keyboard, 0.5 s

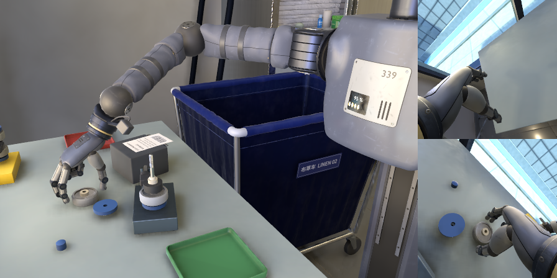R -294 438 732, 0 100 0, -84 0 -54, 71, tips 15 4 124, 24 90 126, 6 90 125, -10 40 66, -22 39 60. L 219 236 212, 0 100 0, 85 0 52, 96, tips 15 12 123, 21 -106 124, 4 -106 125, -13 -107 122, -28 -104 102. Base. Camera 465, 0 39 92, 100 1 0

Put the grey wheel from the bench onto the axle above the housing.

R> f9
